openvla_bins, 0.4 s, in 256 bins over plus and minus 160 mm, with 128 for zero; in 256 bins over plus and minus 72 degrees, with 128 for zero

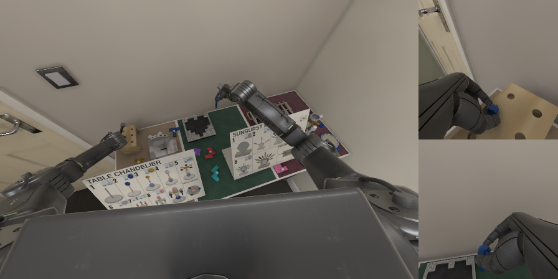R 39 -204 680, -56 29 78, 22 -85 47, 7, tips 14 25 104, 13 53 106, 5 37 56, -8 35 50, -18 34 45. L -502 -15 803, 5 0 100, 99 9 -5, 7, tips 13 -26 104, 13 -55 105, 5 -37 60, -9 -34 53, -18 -33 48. Base. Head -5 61. Camera 781, 0 -48 -88

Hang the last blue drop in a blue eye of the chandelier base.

128 128 128 128 128 128 0 128 128 128 128 128 128 128 128 128 128 128 128 128 128 128 130 107 90 128 128 129 0 128 128 128 128 128 128 128 128 127 128 128 127 128 128 127 128 128 128 128 128
